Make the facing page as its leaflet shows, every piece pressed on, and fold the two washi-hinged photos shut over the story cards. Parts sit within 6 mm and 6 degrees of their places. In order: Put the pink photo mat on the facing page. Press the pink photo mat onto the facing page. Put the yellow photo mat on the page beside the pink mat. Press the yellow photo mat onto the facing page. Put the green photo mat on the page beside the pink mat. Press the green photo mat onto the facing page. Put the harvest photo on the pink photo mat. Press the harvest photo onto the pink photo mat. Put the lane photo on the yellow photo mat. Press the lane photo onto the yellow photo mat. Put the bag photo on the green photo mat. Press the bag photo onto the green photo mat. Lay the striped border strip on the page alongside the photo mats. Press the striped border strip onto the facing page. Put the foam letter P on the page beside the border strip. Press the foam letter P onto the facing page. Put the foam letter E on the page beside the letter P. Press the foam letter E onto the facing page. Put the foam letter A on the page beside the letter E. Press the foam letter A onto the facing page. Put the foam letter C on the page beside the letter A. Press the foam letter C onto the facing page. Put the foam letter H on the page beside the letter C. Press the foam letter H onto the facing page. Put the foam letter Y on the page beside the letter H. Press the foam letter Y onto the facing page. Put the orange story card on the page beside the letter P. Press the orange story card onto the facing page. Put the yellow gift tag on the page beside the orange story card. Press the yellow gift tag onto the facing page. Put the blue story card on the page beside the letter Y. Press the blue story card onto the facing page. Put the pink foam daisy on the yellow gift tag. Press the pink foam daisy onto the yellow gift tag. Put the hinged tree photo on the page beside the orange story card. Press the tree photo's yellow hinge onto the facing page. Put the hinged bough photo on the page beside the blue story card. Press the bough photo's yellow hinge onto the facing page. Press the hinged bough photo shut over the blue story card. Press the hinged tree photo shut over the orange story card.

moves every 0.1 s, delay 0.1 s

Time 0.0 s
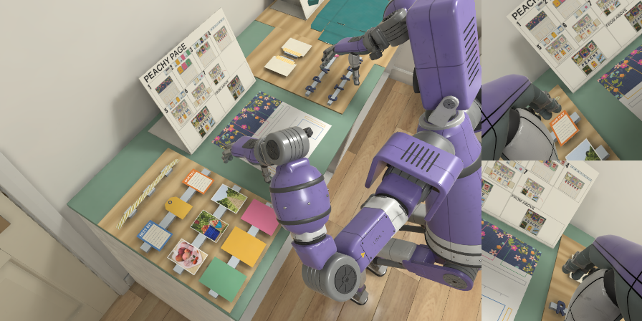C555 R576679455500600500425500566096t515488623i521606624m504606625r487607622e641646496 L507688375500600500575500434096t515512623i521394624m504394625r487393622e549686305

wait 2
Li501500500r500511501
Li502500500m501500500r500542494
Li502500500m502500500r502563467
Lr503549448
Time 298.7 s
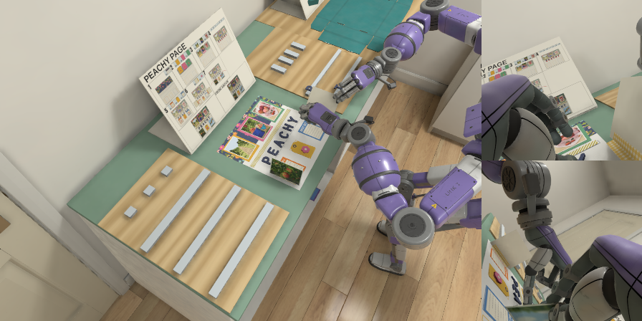C555 R584713462424563481464436433000t515540625i524552626m506552625r490541561e678686543 L558722448467578553568558455020t515470624i524436625m506436625r490460566e609703338

R507520495495495508500
R507522498496496506500 L501503506
R504516500 L503506512500501501500
R501510500 L505510518
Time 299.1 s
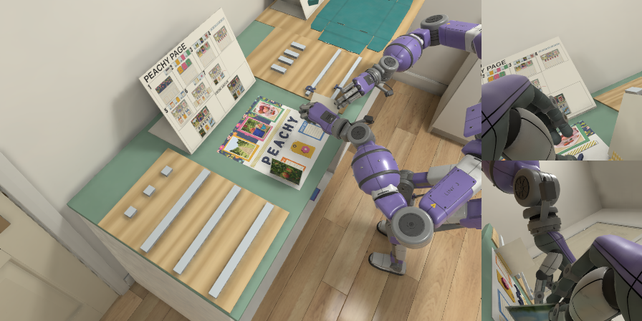C555 R586720460421556474472430434000t515540625i524552626m506552625r490541561e684701539 L558722449467578553568558455020t515470624i524436625m506436625r490460566e609704339

R500506500 L506512522
L505513521
R500501500 L504513516
L502513508
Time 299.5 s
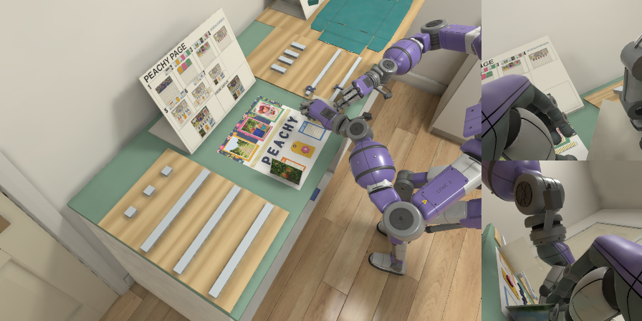C555 R586722460421556474472430434000t515540625i524552626m506552625r490541561e686705537 L560727458467578553567559455020t515470624i524436625m506436625r490460566e608711346

L501513503
L500510500
L500504500t500501500
L500498500500500500500t500504501
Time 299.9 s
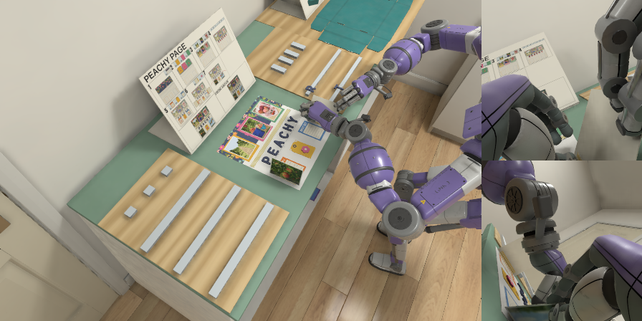C555 R586722460421556474472430434000t515540625i524552626m506552625r490541561e686705537 L561731459467578553567559455016t515467624i524436625m506436625r490460566e610714349

L502493499
L510493494t500505501
L520496488t500501500e506496485
L525500485
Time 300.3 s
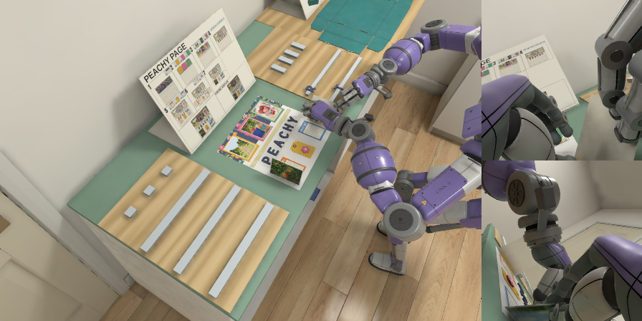C555 R586722460421556474472430434000t515540625i524552626m506552625r490541561e686705537 L564729457467578553567559455021t515472625i524436625m506436625r490460566e610714347

L526501486
L517504491t500499500
L507509496
L501508499
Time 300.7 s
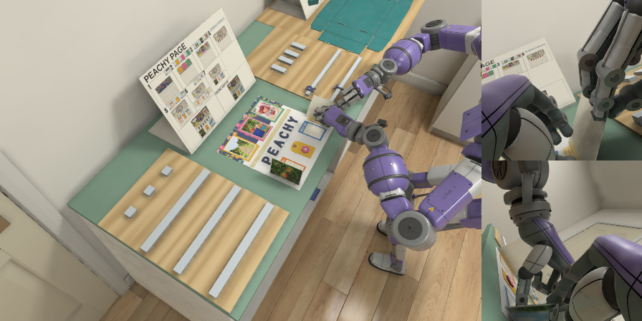C555 R586722460421556474472430434000t515540625i524552626m506552625r490541561e686705538 L572730453467578553567559455020t515471624i524436625m506436625r490460566e614713341

hold
L499499501t499504500
L497494502t499505501
L489493506t499505501
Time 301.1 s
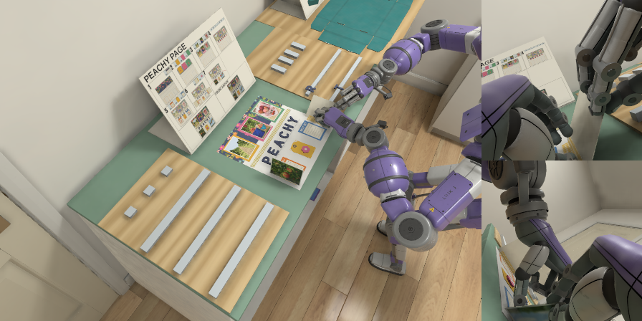C555 R586722460421556474472430434000t515540625i524552626m506552625r490541561e686705538 L572731453467578553567559455018t515469624i524436625m506436625r490460566e615714341

Rt501506498i499497499m500497499 L481497511t500501500
L484504509
Rt501505498i499498499m500498499 L493508504t500499500
Rt500502500i500499500m500499500 L499507500
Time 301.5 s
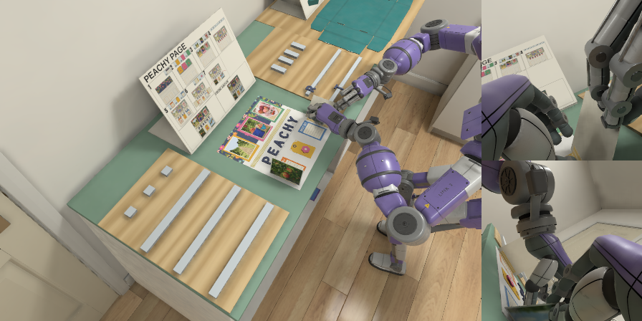C555 R586722460421556474472430434000t515540624i524552626m506552626r490541561e686705538 L566730456467578553567559455020t515471624i524436625m506436625r490460566e612714344

Rt500499500i500501500m500500499
Rt500499500i500501500m500501500
Rt500498500i500502500m500502500 Lt499504501
Rt500498500i500503500m500503500 Lt499505501
Rt500496500i500505500m500505500 Lt499506501
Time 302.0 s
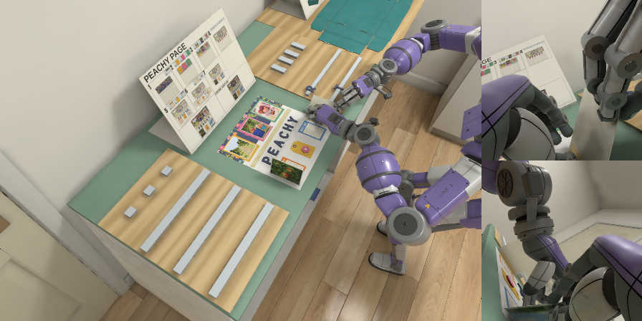C555 R586722460421556474472430434001t515538625i524554626m506554626r490541561e686705538 L567731456467578553567559455017t516467624i524436625m506436625r490460566e613715345

Rt500493500i500508500m500507500r500499503
Rm500506500r500499504 Lt499507501
Rr500500504 Lt499507502
Lt499508502
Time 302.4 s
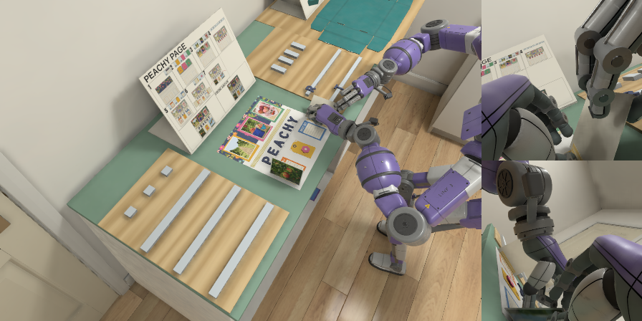C555 R586722460421556474472430434015t515532625i524562626m506562625r490540564e686705538 L566731456467578553567559455017t516468623i524436625m506436625r490460566e612715345

L500503500
Rr500500501 Lt499509502
Lt498509502
R499500500m500501500 Lt498510502
R496496497t500497500i500503500m500503500 L499499499
R492492492 L499493498t498511501
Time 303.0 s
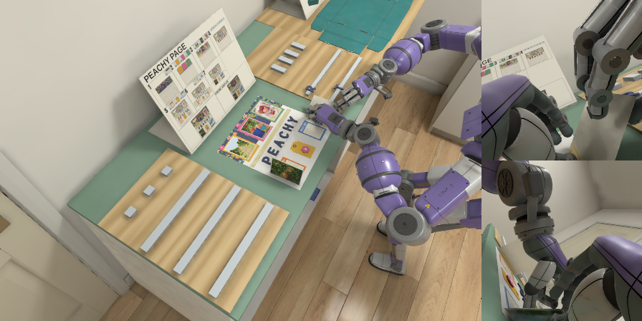C555 R586722460421556474472430434017t515531625i524563626m506562625r490541566e686705538 L566731456467578554567559455017t515468624i524436625m506436625r490460566e612715345

R490489488 L496487493t499510501e494487493
R491488485 L493482488t500504500
R491489484 L489477479t501495499
R491492483e477488497 L484473472t501493499
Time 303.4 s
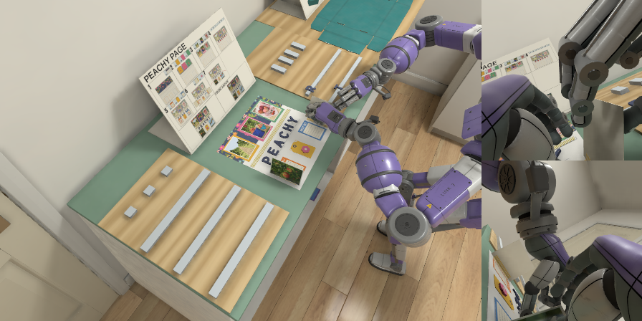C555 R582717455421556474472430434023t515528625i524566626m506565625r490541566e678701537 L564725452467578553567559455027t514478625i524436625m506436625r490460566e610710342

R492495486 L485471472500501500500t501494499
R495497491 L488470476499502500500
R498499496 L487473473498502501500
L484478466498502501500t500499500
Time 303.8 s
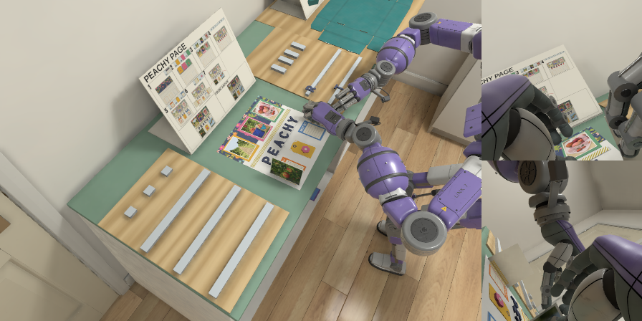C555 R579715450421556474472430434023t515528625i524566626m506565625r490541566e671697536 L559714442468578553566559454021t515472624i524436625m506436625r490460566e610697332

R500500499 L487487472
L495495488
hold
hold
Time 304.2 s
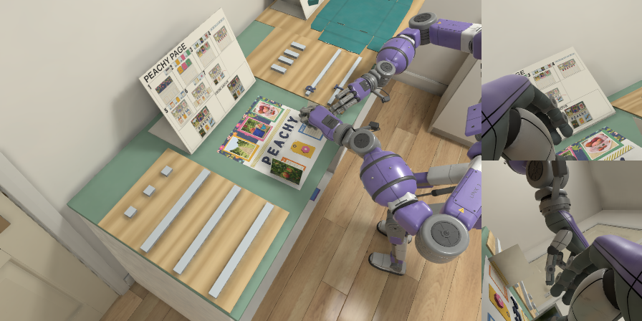C555 R579715449421556474472430434023t515528625i524566626m506565625r490541566e670697536 L555708432468579553565558451020t515471624i524436625m506436625r490460566e613686325

hold
hold
R497500494t500501500i500499500m500499500 L491497482498501500500
R493501489500501499500 L483493465497502500500
R489501485498506495500 L479492455498502500500
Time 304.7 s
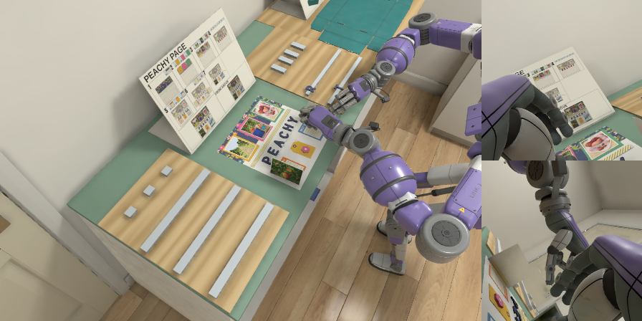C555 R579715449421556474472430434022t515528625i524565626m506565625r490541566e669697535 L553708430469580552565558450020t515471624i524436625m506436625r490460566e614684323

R487502486497511491500 L480494456498502500500
R489504491498511490500 L483496464498502501500
R492506495499509492500 L486497472
R493507497499508493500 L489499477499501500500
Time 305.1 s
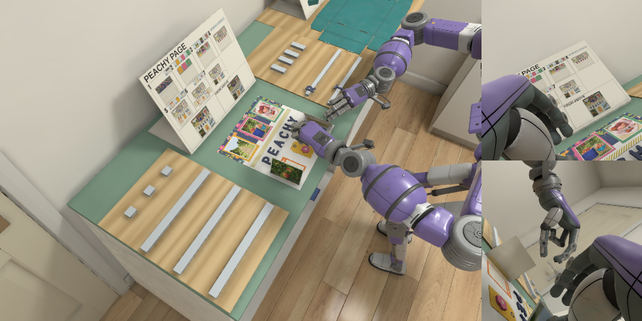C555 R574717444425563481458432441021t515529625i524565626m506564625r490541566e659693531 L545705412469581550563557446020t515471624i524436625m506436625r490460566e621672316

R493507497498508493500 L489500476
R493507497498508493500 L488501476499501500500
R493508497498507494500e488497491 L488502476498501500500
R492509498498508494500e488497490 L488501475498502501500
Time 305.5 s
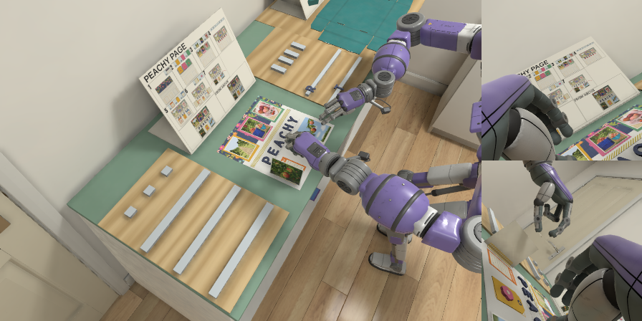C555 R572720443429569487446435447021t515529625i524565626m506564625r490541566e654693527 L541705403470581550562556446020t515471624i524436625m506436625r490460566e623669315

R492511499498509492500e488500488 L488504473
R491514500498512489500e486502486 L486509470499502500500
R490515501497514488500e485501485 L489516476
R490514503497514488500 L494523488499501501500
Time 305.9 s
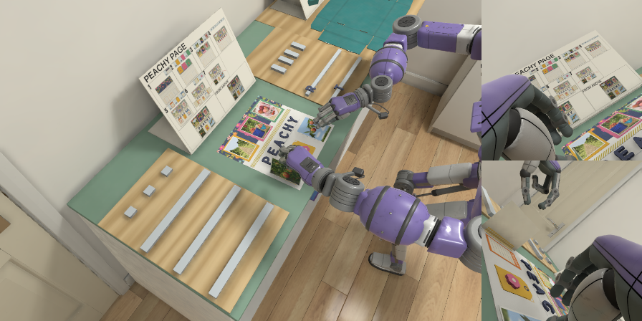C555 R568725442438578495430441459021t515529625i524565626m506564625r490541566e649692522 L535707390471583548561555443020t515471624i524436625m506436625r490460566e624668314

R493511503498510491500 L499524498
R497507502499505495500 L502518504
R499505501 L503512506
R500504500 L503510506
